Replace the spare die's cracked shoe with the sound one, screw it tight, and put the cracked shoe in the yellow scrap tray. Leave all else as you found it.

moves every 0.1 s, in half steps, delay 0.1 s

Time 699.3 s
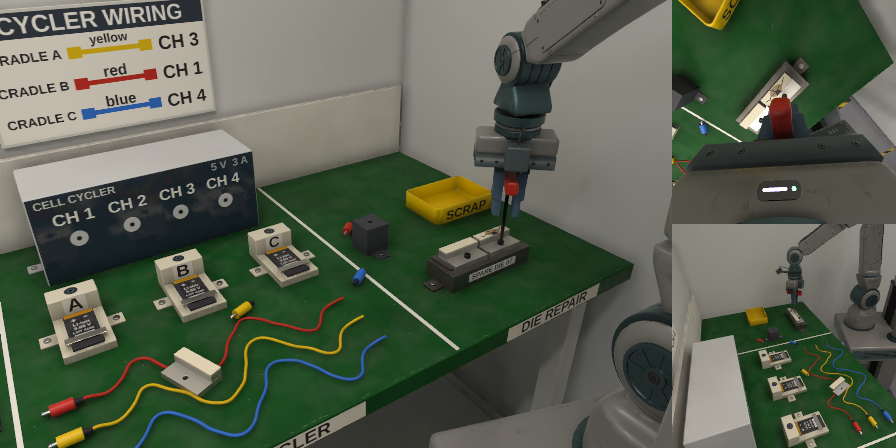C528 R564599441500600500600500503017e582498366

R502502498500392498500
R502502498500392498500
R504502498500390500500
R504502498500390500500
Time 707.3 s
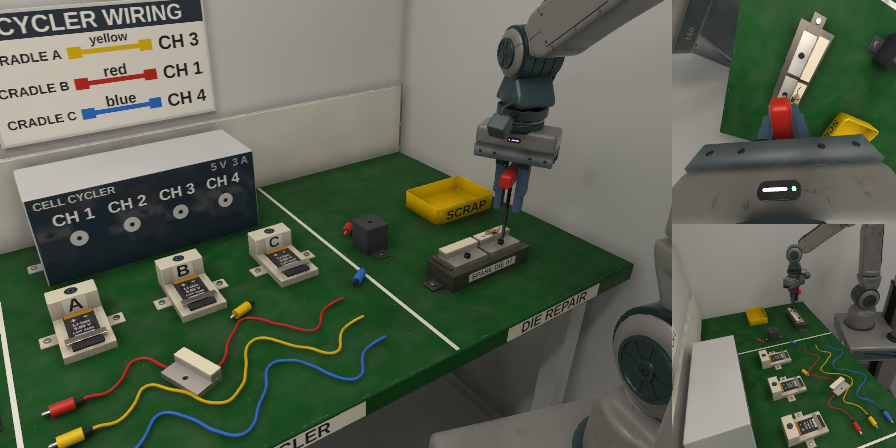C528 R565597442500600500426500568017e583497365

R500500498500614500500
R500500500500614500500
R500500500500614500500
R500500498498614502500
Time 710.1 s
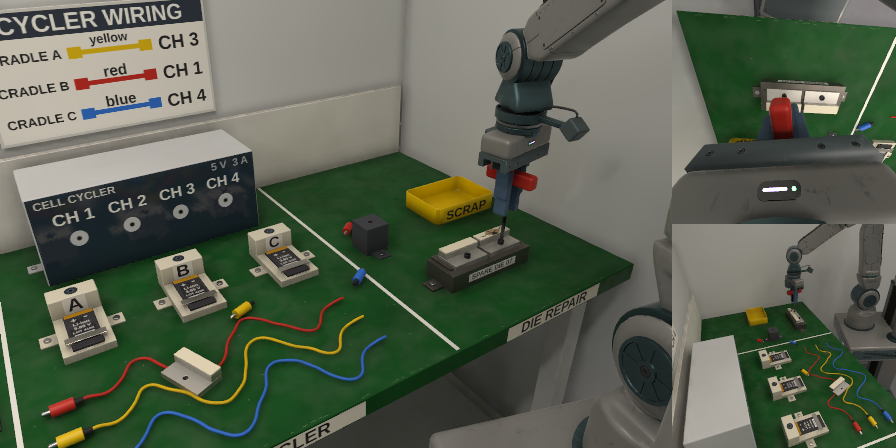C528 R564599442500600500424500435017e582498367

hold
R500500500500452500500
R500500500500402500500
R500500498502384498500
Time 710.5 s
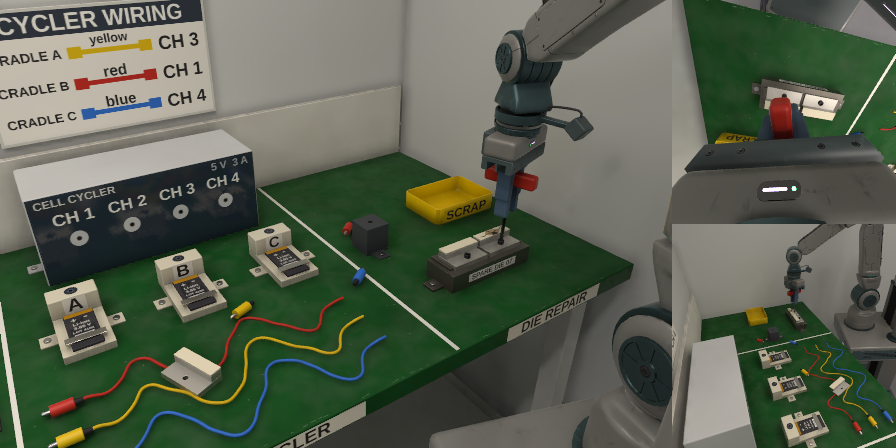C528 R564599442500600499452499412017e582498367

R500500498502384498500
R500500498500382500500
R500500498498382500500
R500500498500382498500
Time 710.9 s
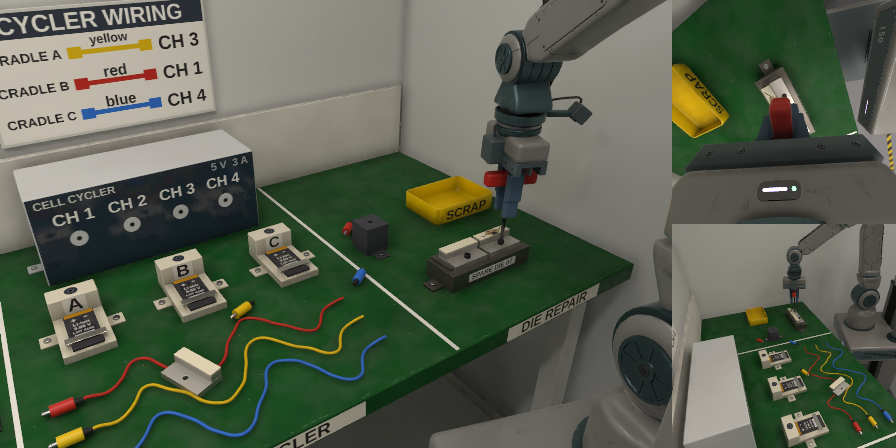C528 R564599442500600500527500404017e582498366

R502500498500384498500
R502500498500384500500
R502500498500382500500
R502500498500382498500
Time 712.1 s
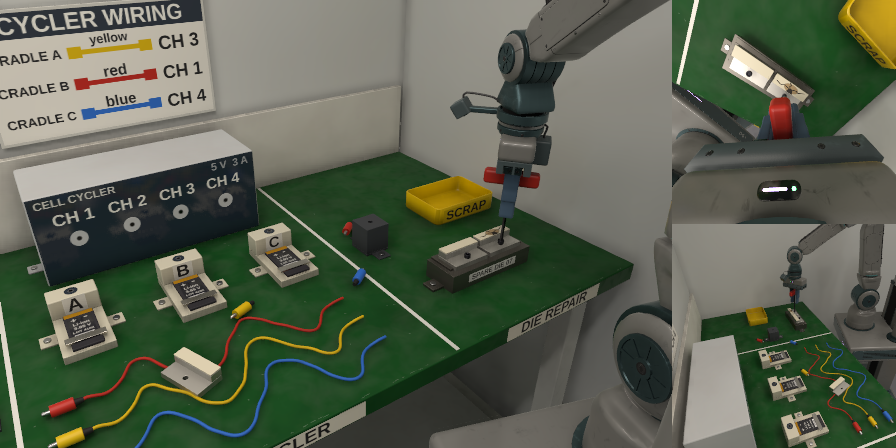C528 R565599442499600500511500599017e583498366

R502500500500384498500
R502500500500384498500
R502500500500382498500
R502500500500382498500
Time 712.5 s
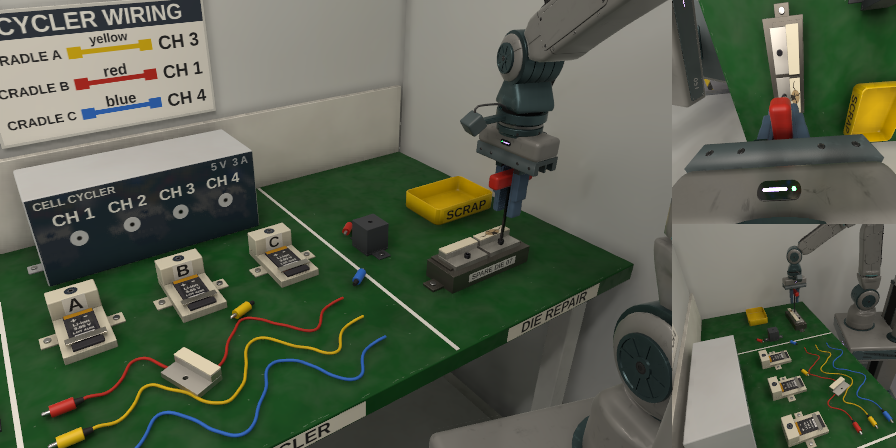C528 R565599442500600500430500571017e583498366

R502498500500392498500
R502496500500438500500
R502490500500486500500
R502488500500512498500
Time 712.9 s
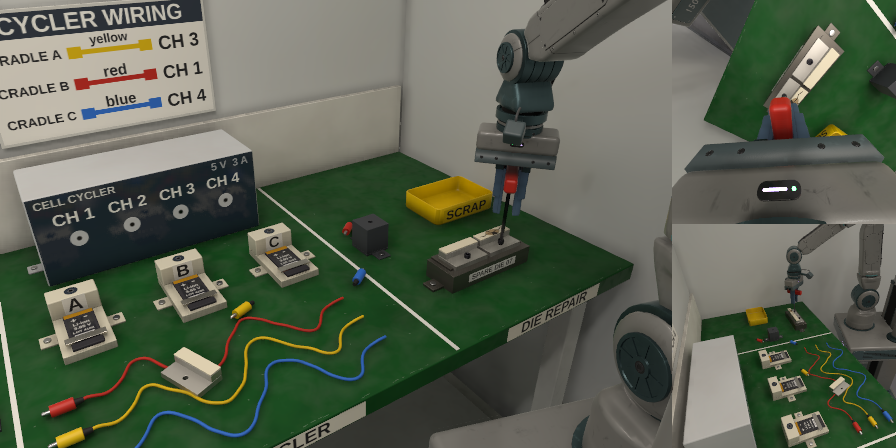C528 R565598442499600500405499530017e583498366

R502492500500526498500
R500496500500560500500
R500498500500594500500
R500500498500610500500
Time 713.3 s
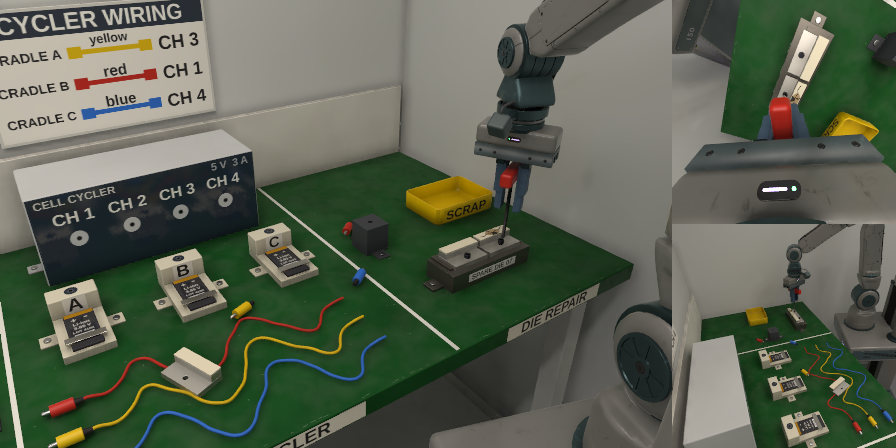C528 R565597442500600500426500568017e583497365

R500500498500614502500
R500500498500614502500
R500500500498614500500
R500500500498614500500
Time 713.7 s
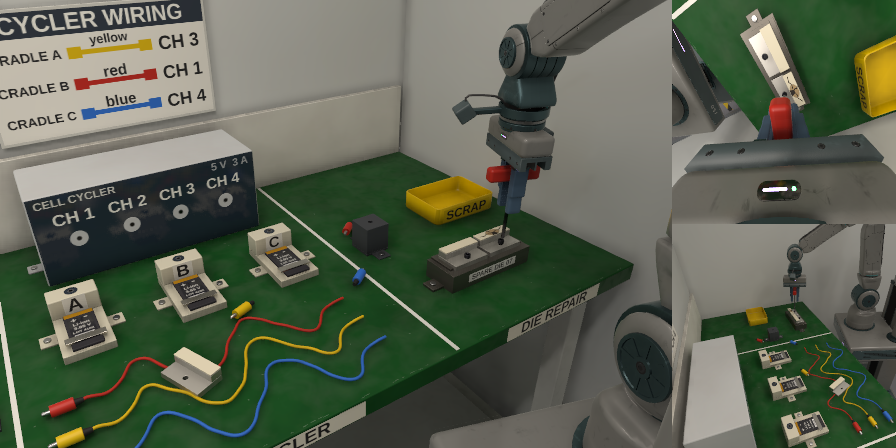C528 R565597442500600500503500600017e583497365

R500500498500614500500
R498498498500616500500
R498498500500616500500
R498500500500614502500
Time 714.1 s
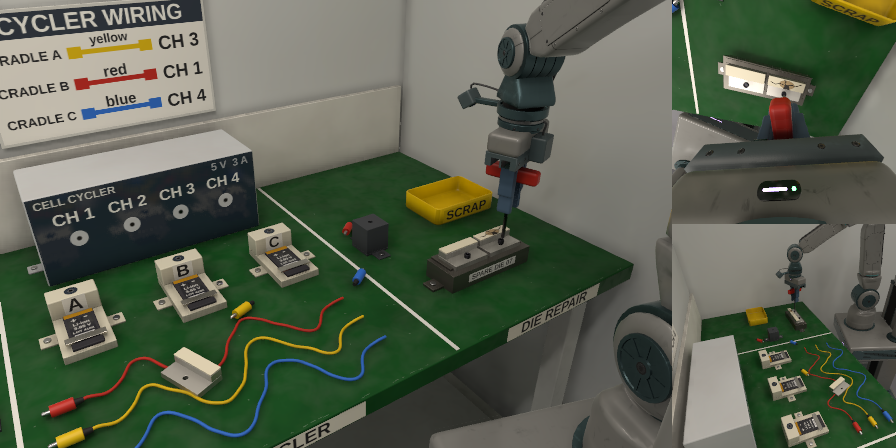C528 R565597441500600500578500562017e583497365

R498500500500614502500
R498500500498614500500
R500500500498614500500
R500500500500614500500
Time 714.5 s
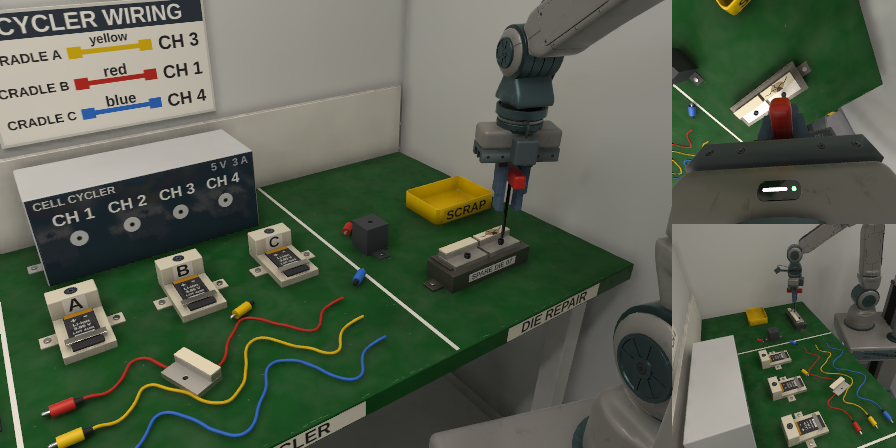C528 R564597441500600500598500482017e583497365

R500500500500616500500
R498500502500616502500
R498500502500614502500
R500498502500614500500
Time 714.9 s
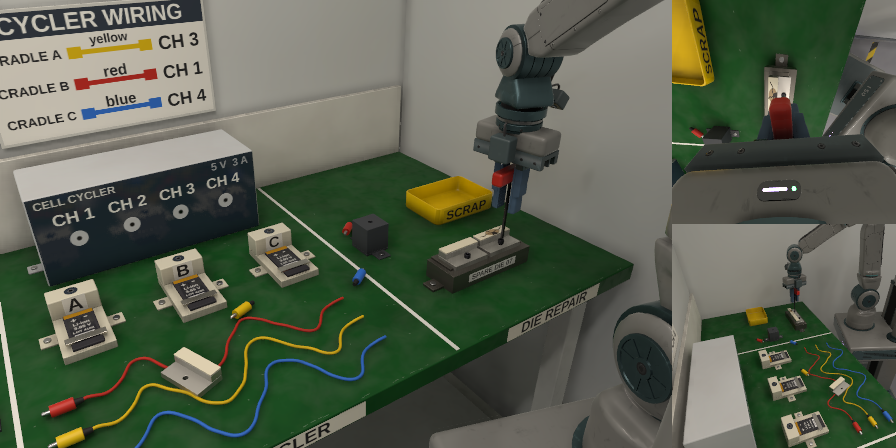C528 R564597442500600500559500419017e583497365

R500498502500614500500
R500500502500614500500
R502500500500614500500
R502500500500616500500
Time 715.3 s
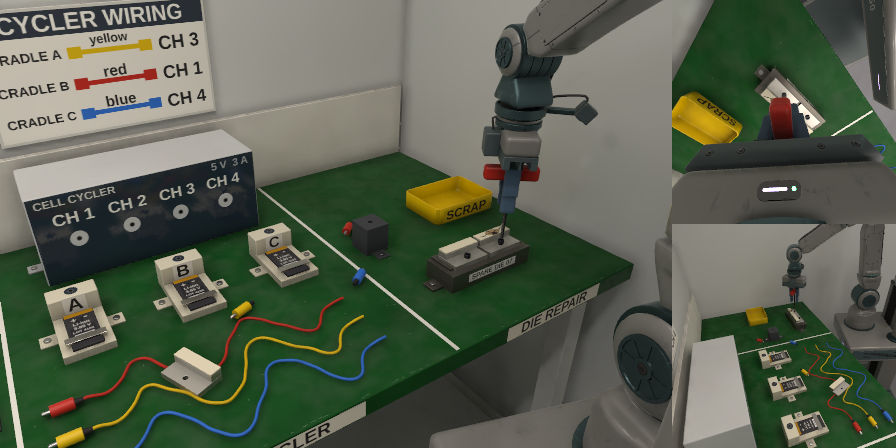C528 R564597442500600500467500406017e583497365

R502500500500608502500
R500500502500566502500
R500502502500524500500
R500504500
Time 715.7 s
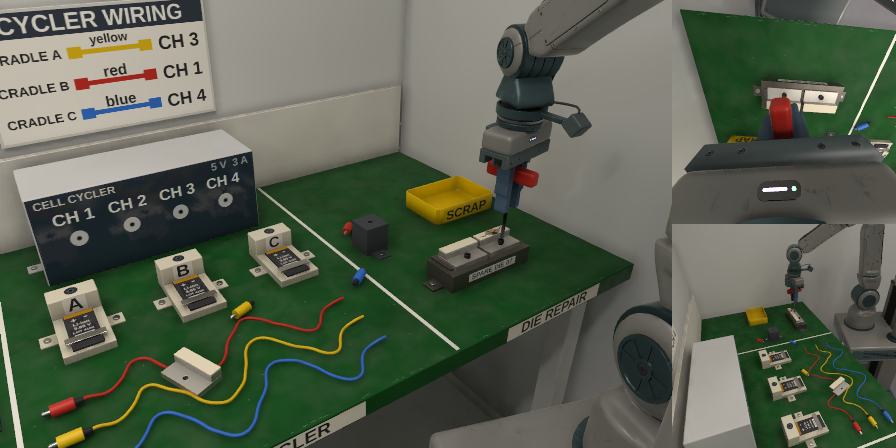C528 R564597442500600500424500435017e583497366

R500506500
R500506500
R500506500
hold
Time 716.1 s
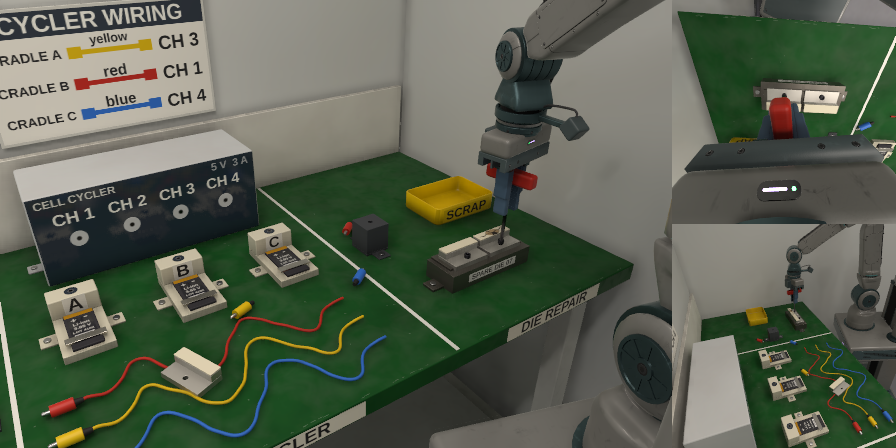C528 R564598442500600500424500435017e583498366

R502502500
hold
hold
R500500500500452498500
R500500500500402498500
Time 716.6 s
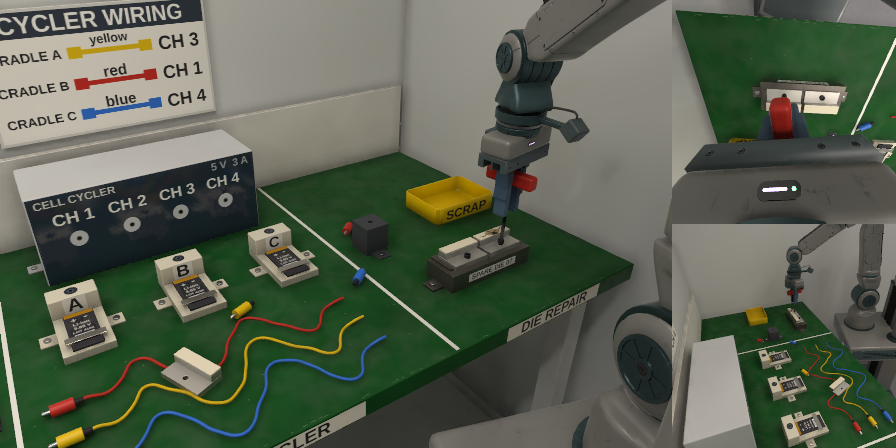C528 R564598442500600500434500425017e582498366

R500500498500384500500
R500500498500384500500
R500500498500382498500
R500500498500382498500
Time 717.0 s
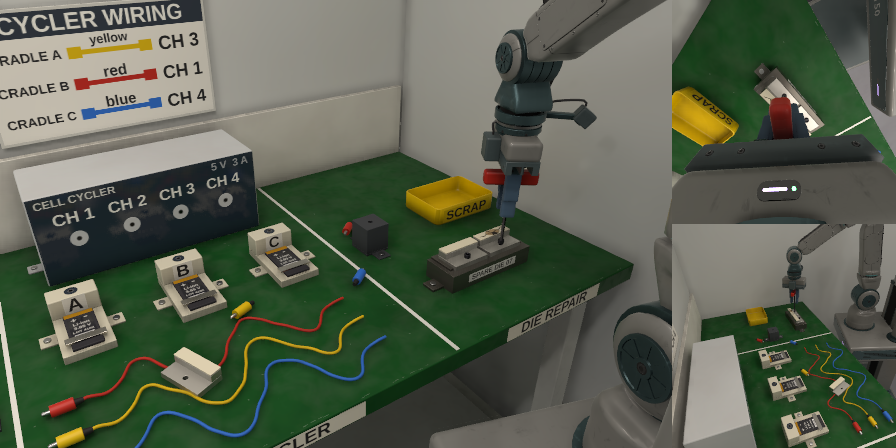C528 R564598442500600500516500401017e583498366

R500500498500382500500
R502500498500382500500
R502500498500384498500
R502500498500384498500
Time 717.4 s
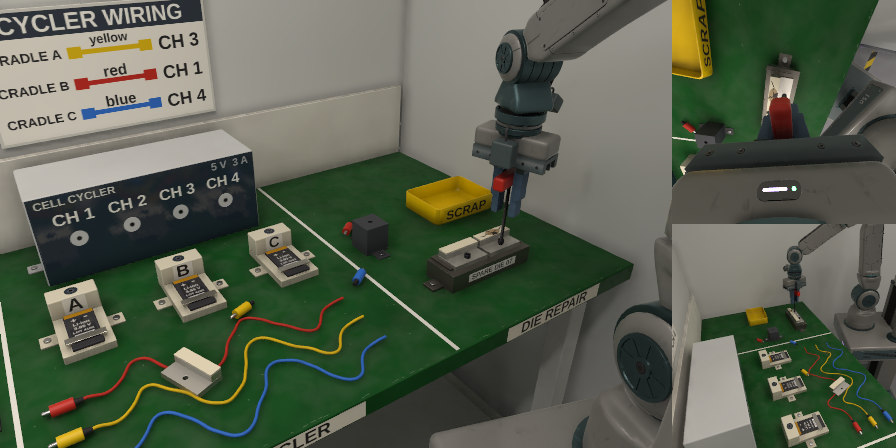C528 R564598442500600500586500450017e583498366

R502500498500382498500
R502500498500382498500
R502500498500382498500
R504500498500382498500
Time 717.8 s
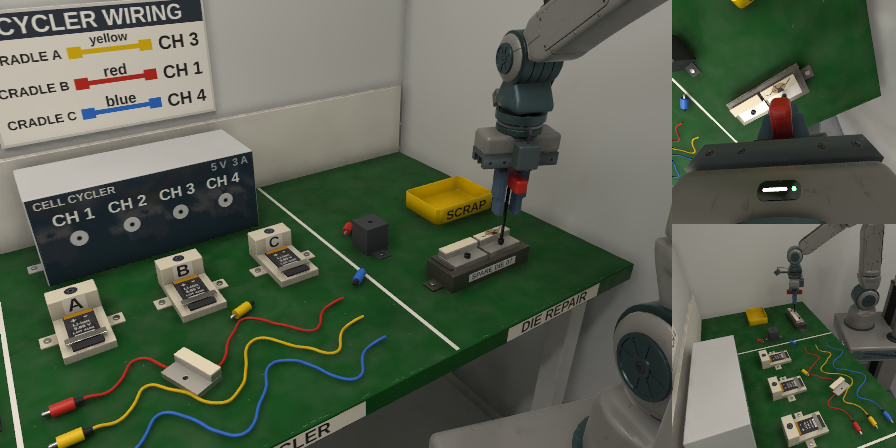C528 R564598441500600500597500525017e583497366

R504500500500384498500
R504500500500384498500
R502500500500382498500
R502500500500382498500
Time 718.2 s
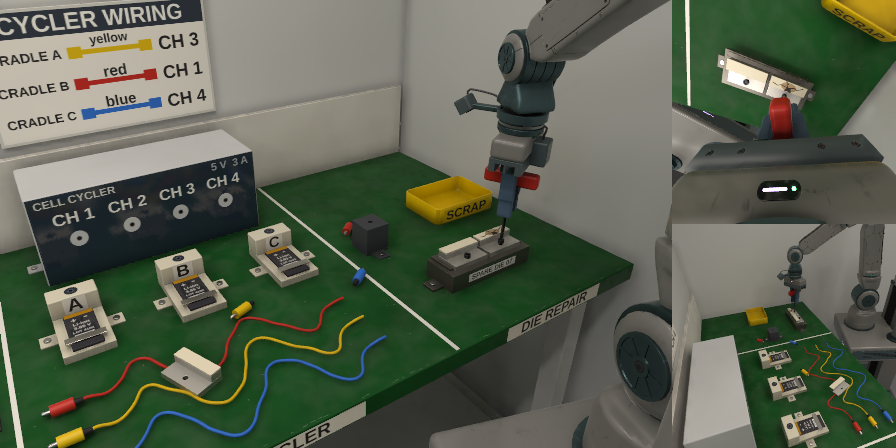C528 R565598441499600500543500590017e583497365

R502500500500382498500
R502500500500384498500
R502500500500384498500
R502500502500382498500
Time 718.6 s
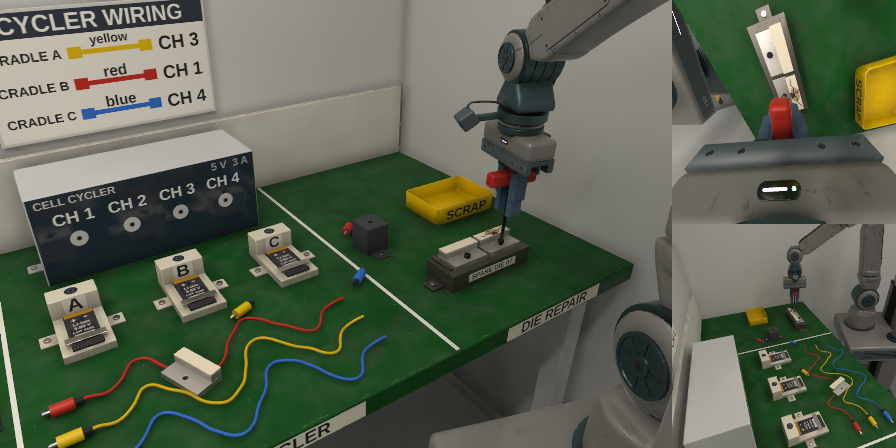C528 R565598442499600500457499590017e583497366

R502500502500382498500
R500498500500392498500
R500494500500438498500
R502490500500486498500
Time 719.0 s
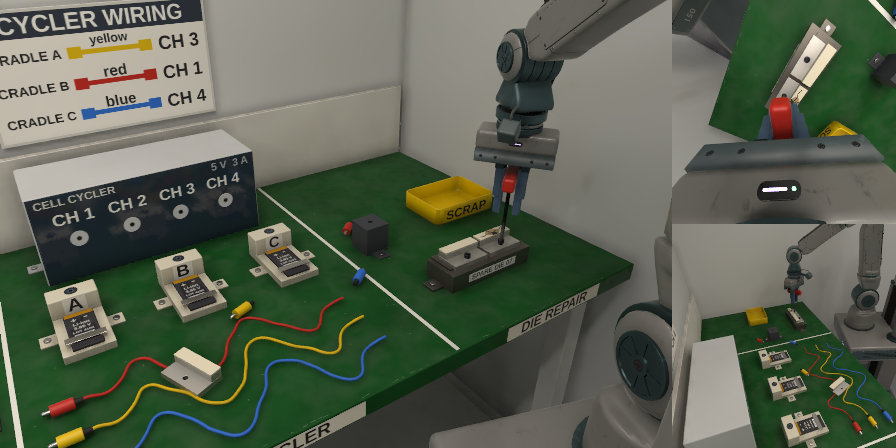C528 R565598442500600500405500530017e583498366

R502490500500512500500
R500492500500524500500
R500496500500558500500
R500498500500594500500
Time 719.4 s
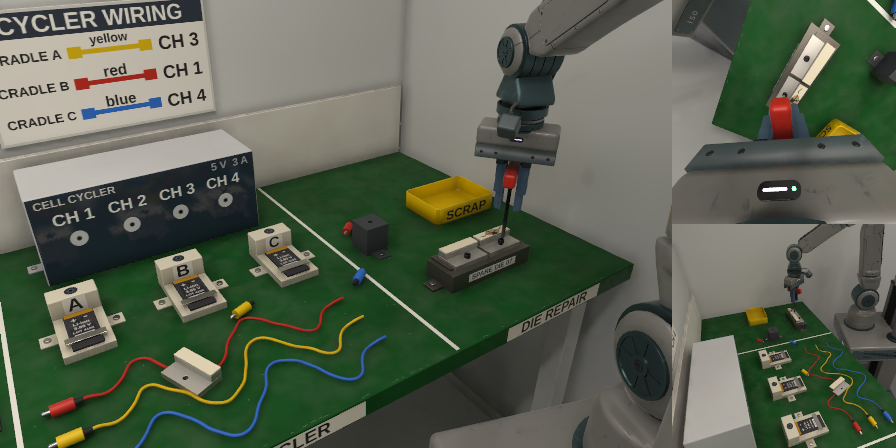C528 R565596442500600500414500551017e583497365

R500500498500612500500
R500500498500614500500
R500500498500614502500
R500500498500614502500
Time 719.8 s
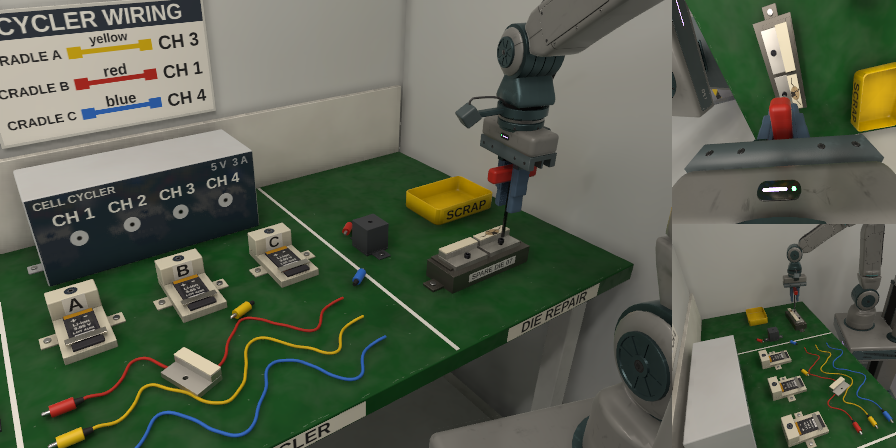C528 R565596442500600500482500598017e583497365

R500500498498614500500
R500498500498614500500
R498500500500616500500
R498500498500616500500
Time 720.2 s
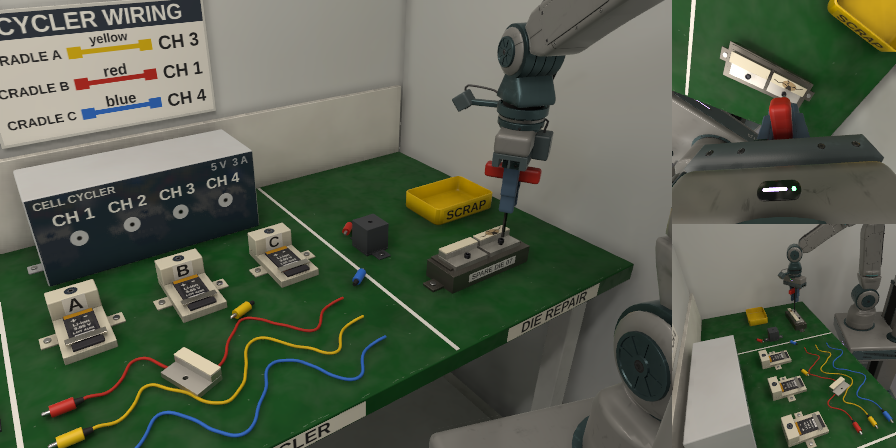C528 R565596441500600500554500584017e583497365

R498500498500614500500
R500498500500614502500
R500498500500614502500
R498500502498614500500
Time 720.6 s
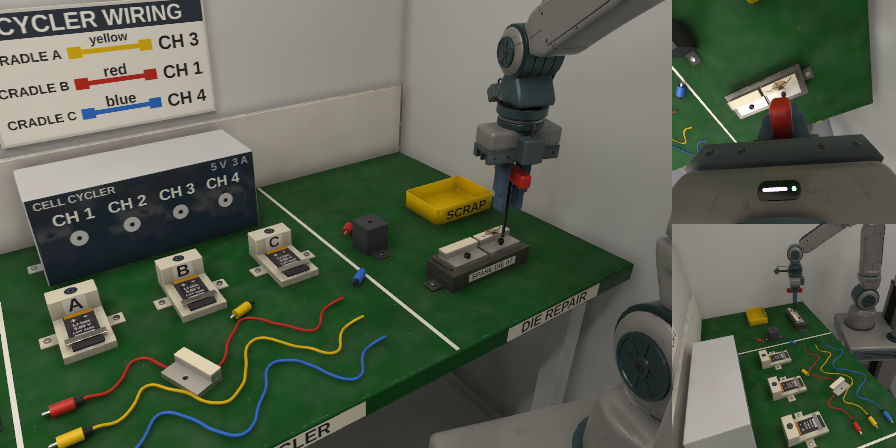C528 R565596441500600500600500503017e583497365

R498500502498614500500
R498500502500616500500
R500500500500616500500
R500500500500614502500
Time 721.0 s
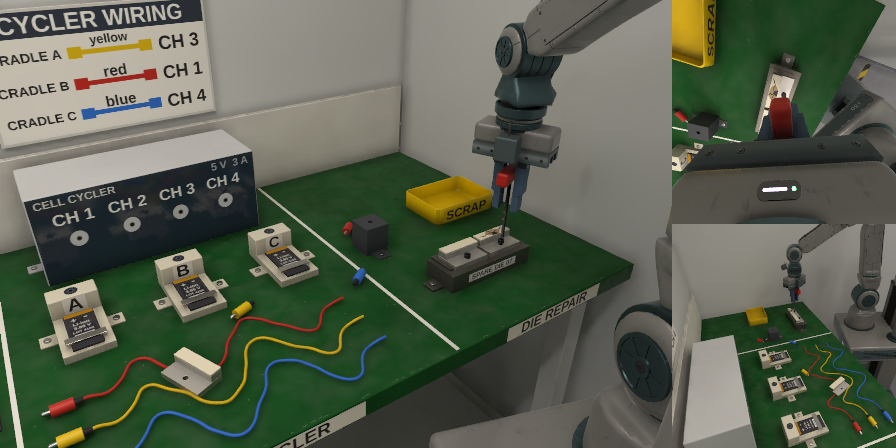C528 R564596441500600500567499426017e583497365

R500500502500614502500
R500498502500614500500
R500500502500614500500
R502500500500614500500
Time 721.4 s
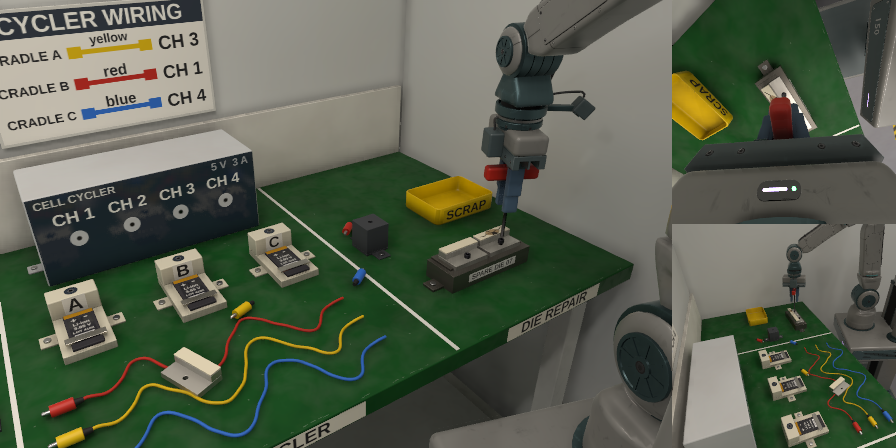C528 R564596442500600500487500401017e583497365

R502500500500616500500
R500500502500608500500
R500500502500566500500
R500502500500524500500
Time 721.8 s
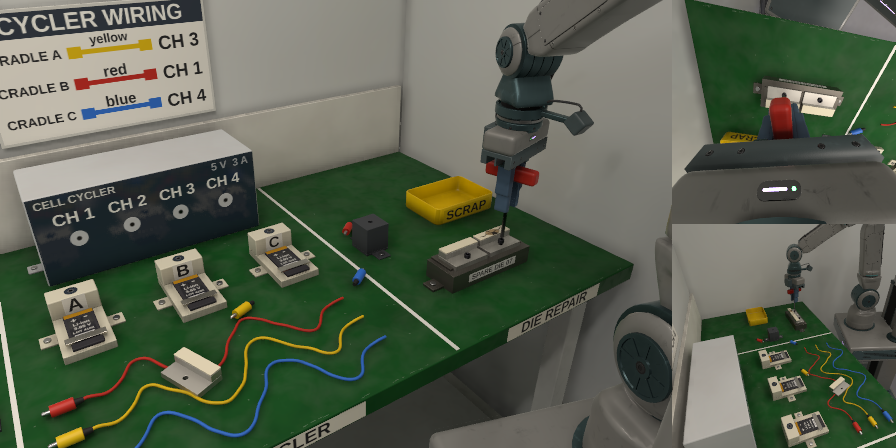C528 R564597442500600500425500433017e583497366

R500504500
R500506500
R500508500
R500506500
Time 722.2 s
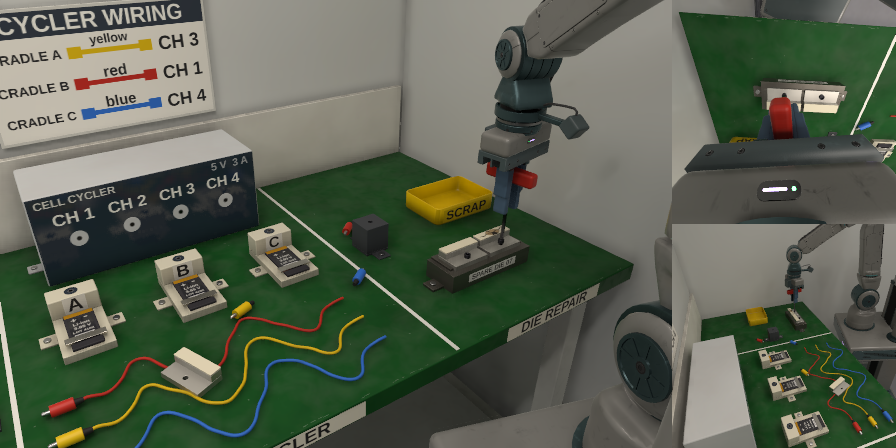C528 R564598442500600500424500435017e583498366

R502504500
hold
hold
R500500500500452500500
R500500498500402498500
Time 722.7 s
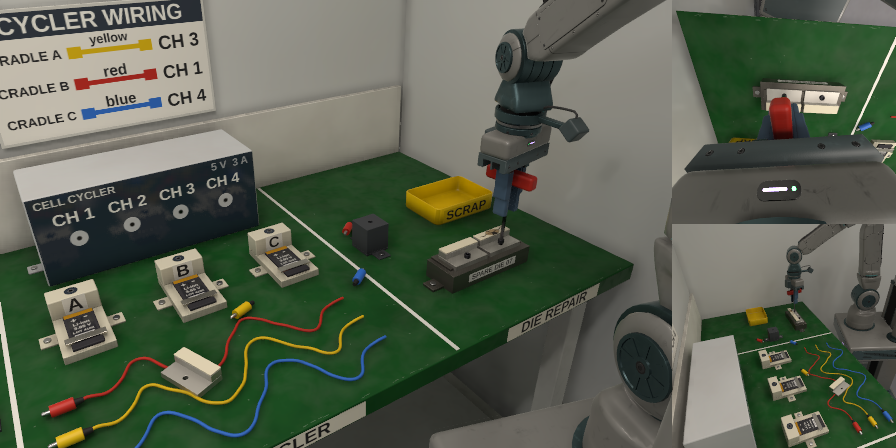C528 R564598442500600500427500432017e583498366

R500500498500386498500
R500500498500386500500
R500500498500384500500
R500500498500384498500
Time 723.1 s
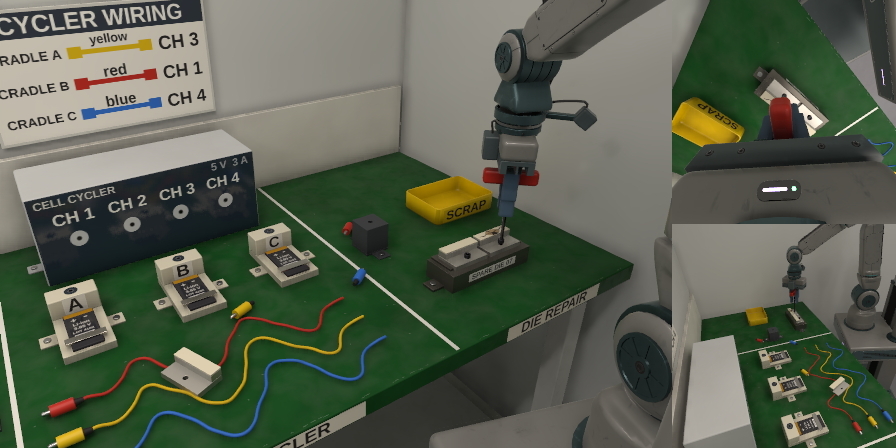C528 R564598442499600500503500400017e583498366

R502500498500384498500
R502498498500384500500
R502498498500384498500
R502498498500384498500
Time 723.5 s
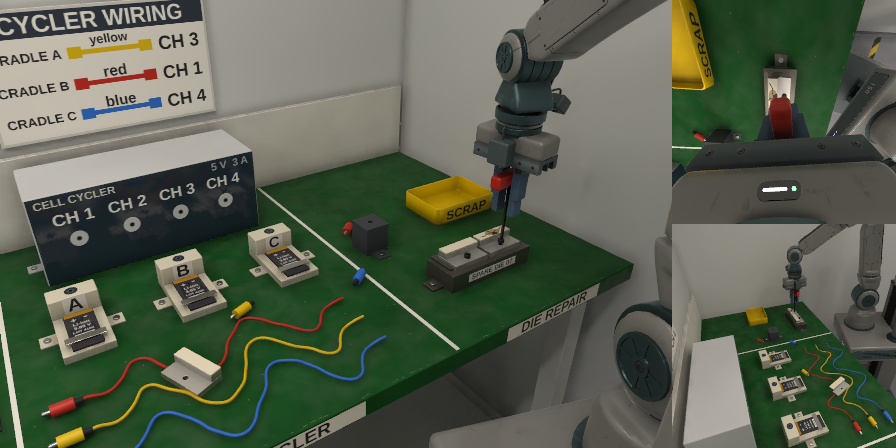C528 R564598442499600500572501430017e583498366

R502498498500384498500
R502498500500384498500
R502498500500384498500
R502498500500384498500
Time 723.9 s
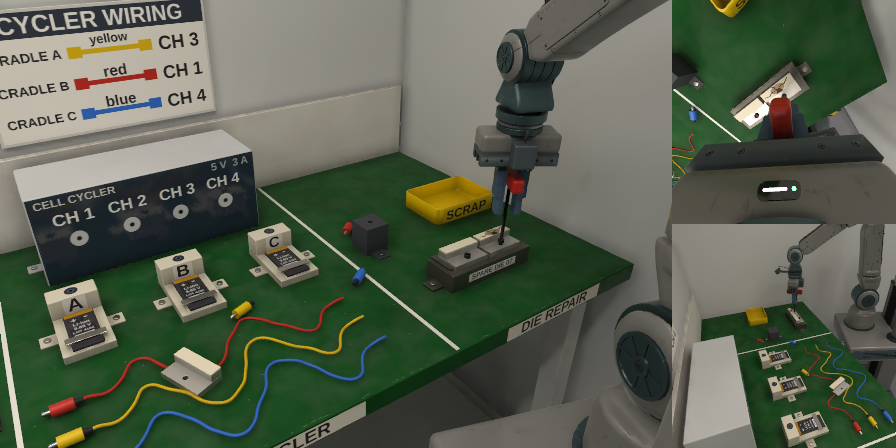C528 R564598441500600500598500521017e583498366

R502498500500384498500
R502498500500384498500
R504498500500384500500
R502498500500384500500
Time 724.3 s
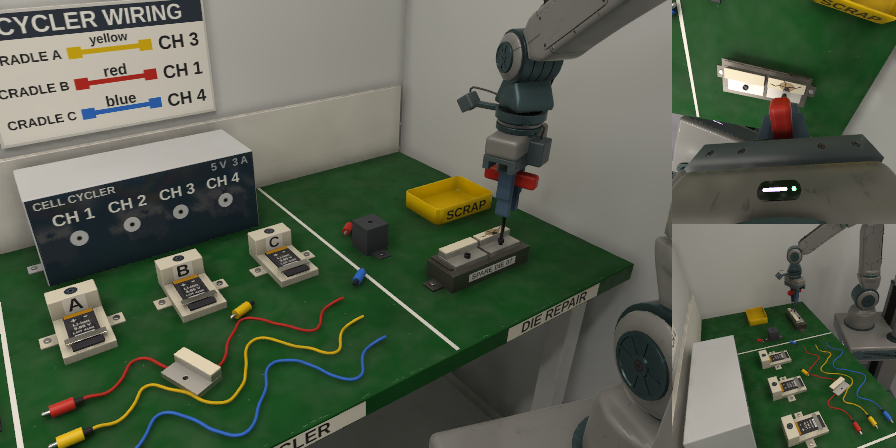C528 R565598442500600500546500589017e583498366

R502498500502384498500
R502498500502384498500
R502498502500384500500
R502498502500384498500
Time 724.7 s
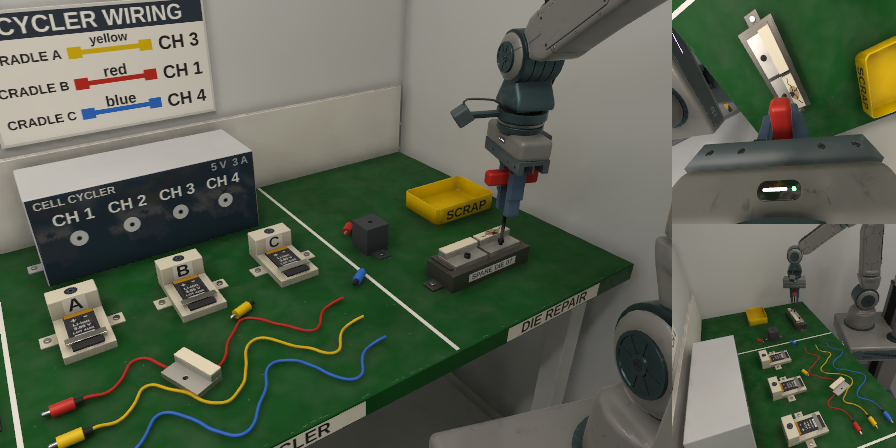C528 R565598442499600500462500592017e583498366

R500500500502384498500
R500500500502392500500
R500500500500432500500
hold
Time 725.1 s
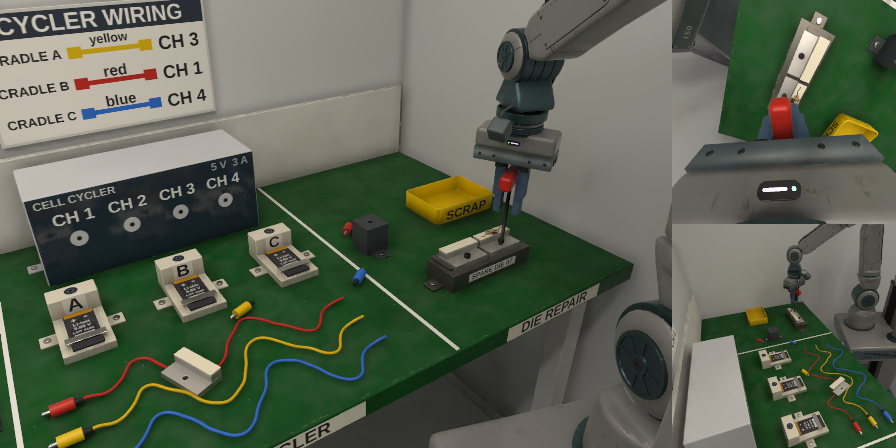C528 R565598442499600500407499537017e583498366

R500500500500496498500
hold
hold
R500496500
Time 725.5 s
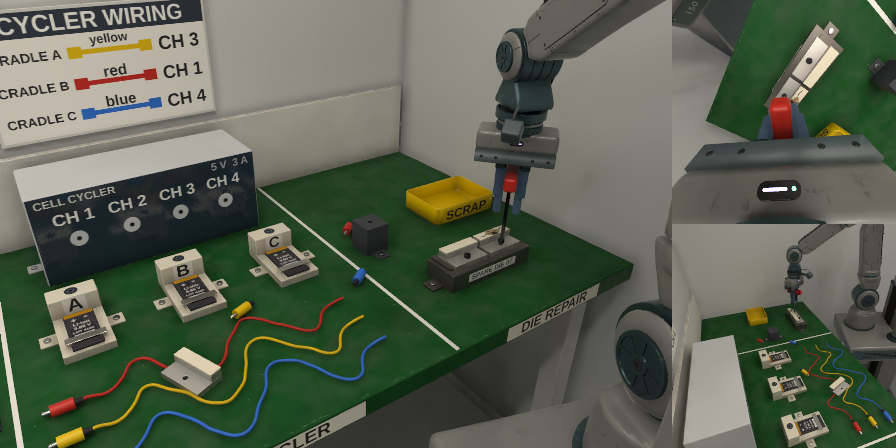C528 R565598442500600500405500532017e583498366

R500488500
R500472500
R498458500
R482456505500508500500
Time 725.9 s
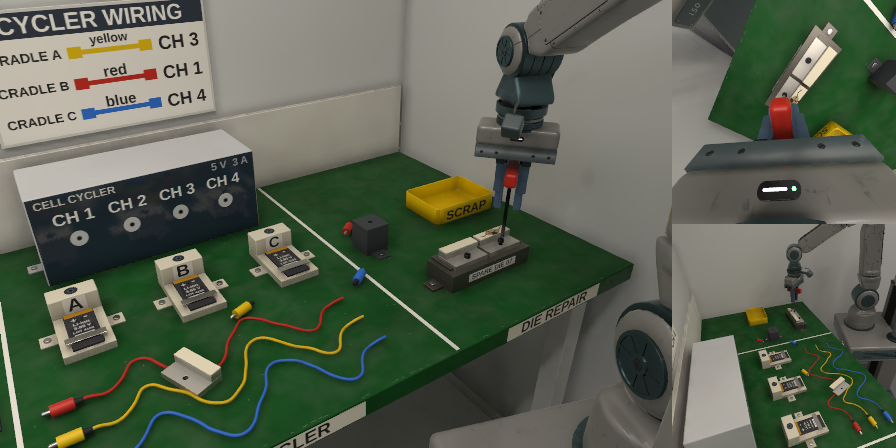C528 R565594442500600500405500532017e583497364

R459462513500516500500
R428470522498526500500
R403474528498536500500
R387482533500542500500
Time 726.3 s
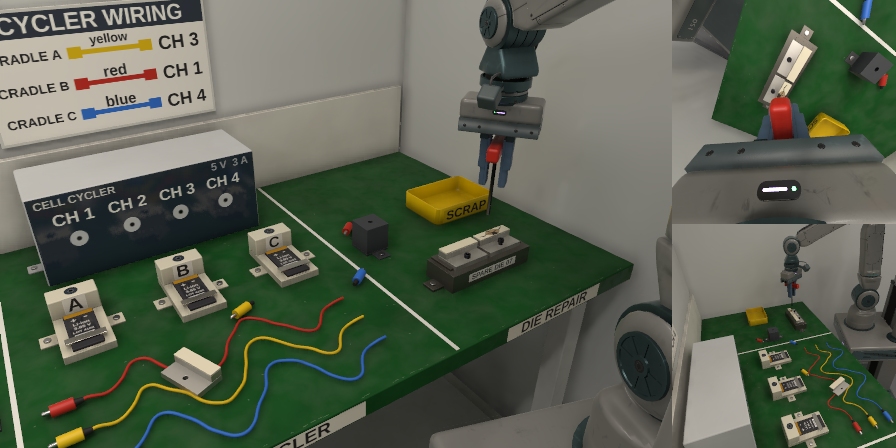C528 R553586446501600500411501546017e580498369

R383490535502544500500
R383498535500546500500
R387506533500544502500e445524562
R403516528502538502500
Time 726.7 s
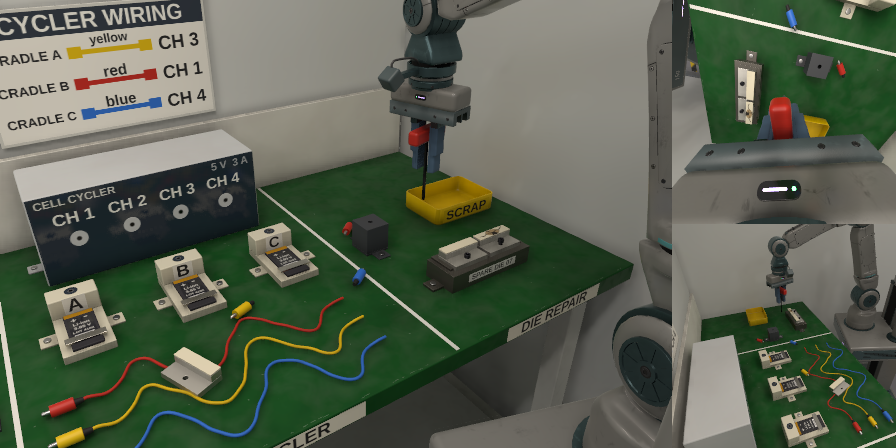C528 R528584453501600499432501573017e571502383

R424522522502528500500
R459528513500516500500
R486530505500508502500
R498518500
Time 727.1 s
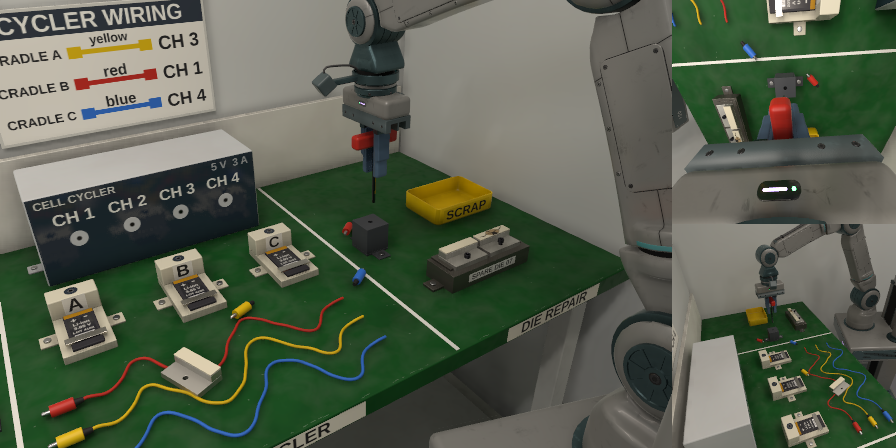C528 R514590457501600499446501584017e564506390

hold
hold
R502500500
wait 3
R498512498500498498500
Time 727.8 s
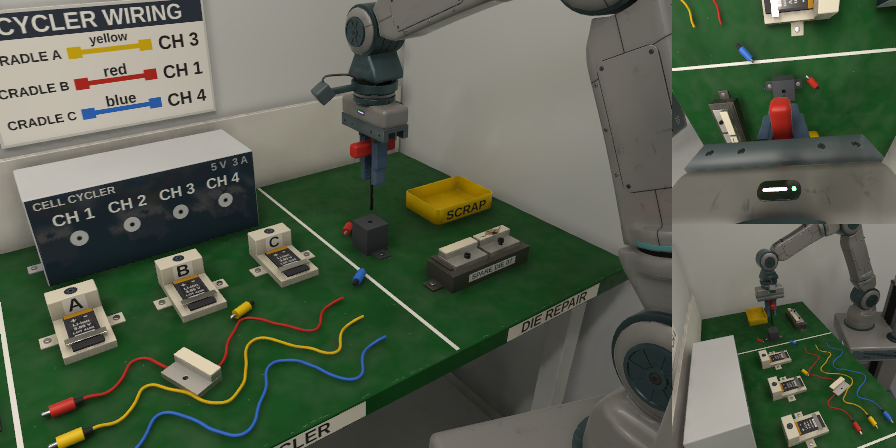C528 R514591457500600500446500584017e564506390

R498524498
R498524498
R500518500
R500516500
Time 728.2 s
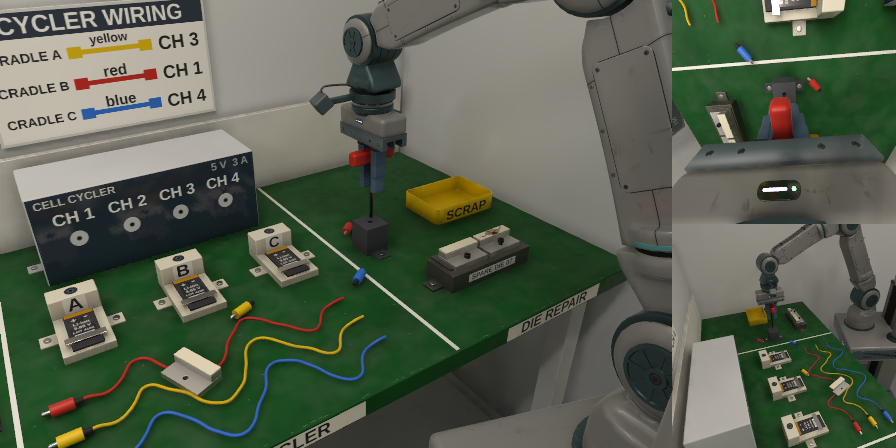C528 R514596457501600500445501584017e563507391

R500522500
R500532500
R500540500
R500538500
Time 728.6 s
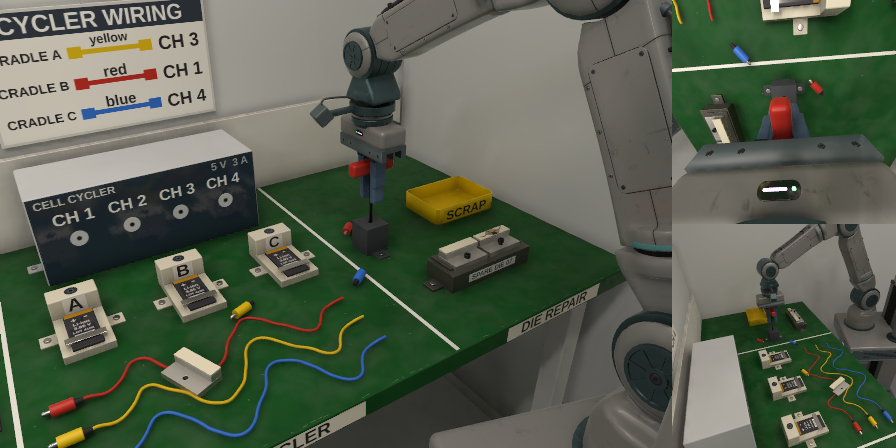C528 R514600457501600500445501584017e562508392

R500532500
R500522500
R500510500
R500502500
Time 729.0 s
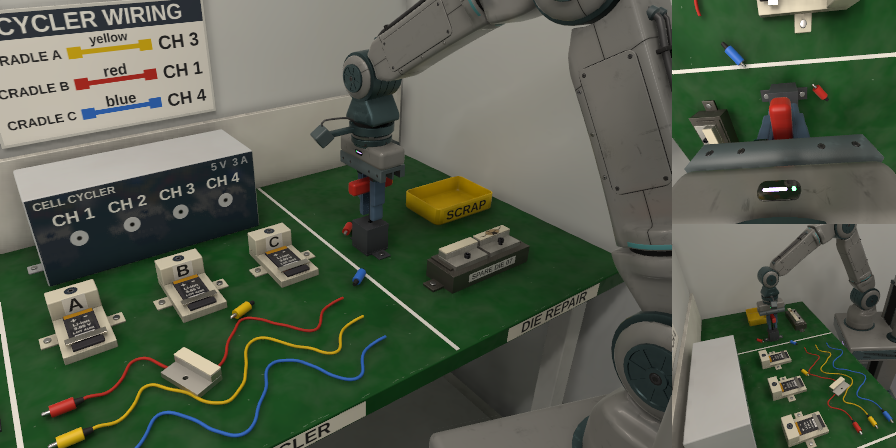C528 R514608457501600500445501584017e561509394

hold
hold
R502500500
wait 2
R500500500500500500527
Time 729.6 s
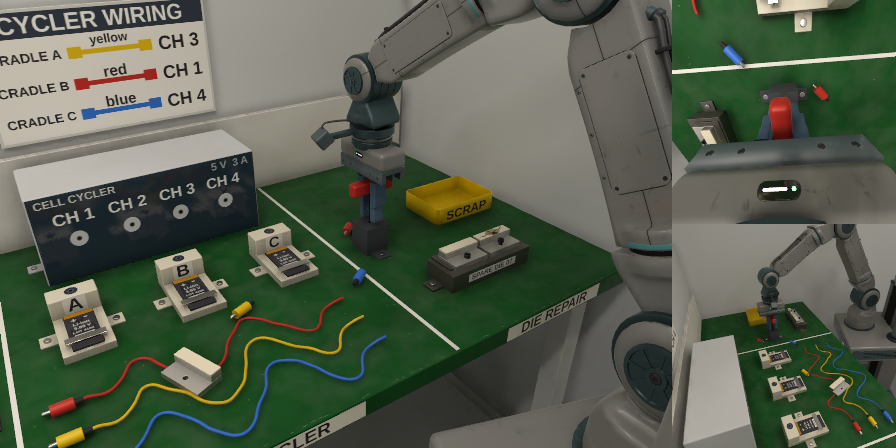C528 R514608457501600500445501584017e561509395

hold
hold
hold
hold
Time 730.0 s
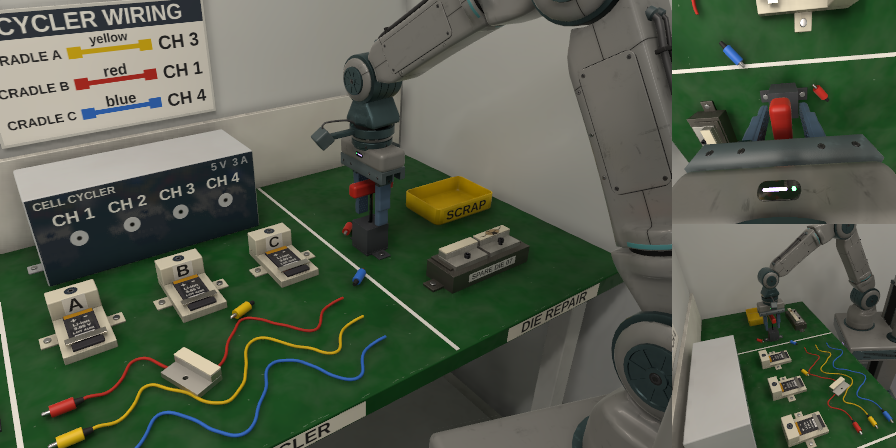C528 R514608457501600500445501584044e561509395

hold
hold
R500482500
R500462498
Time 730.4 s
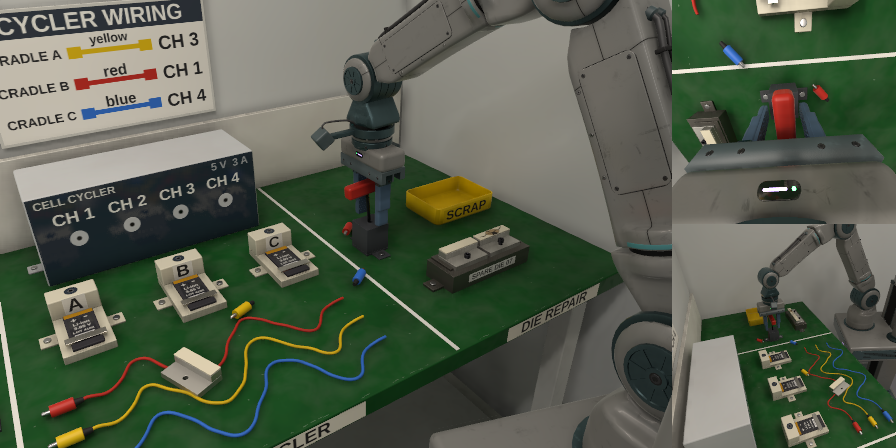C528 R514608457501600500445501584044e561509394

R500442498
R500430500
R500430500
R500438498500504500490
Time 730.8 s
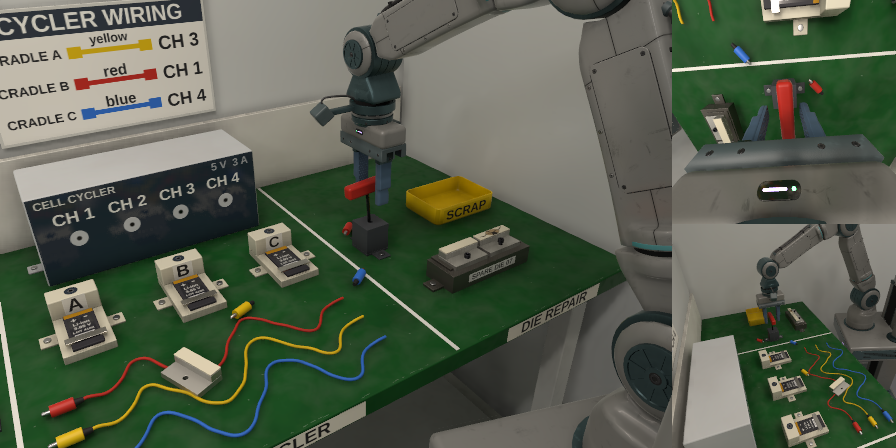C528 R514595457501600500445501584044e564506390

R508458497502520498500
R520472496504542496500
R535484491506566495500
R543492489508586495500
